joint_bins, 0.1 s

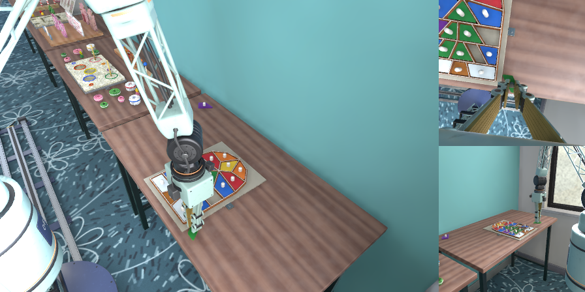R joints 33 39 128 -1 14 -33, 529 -329 76, 0 0 -100, 1 -100 0, 13. Torso joints 154. Base. Camera 278 -800 863, 45 60 -66, 80 -60 0

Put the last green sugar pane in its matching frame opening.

121 128 129 128 127 137 17 128 128 128 128
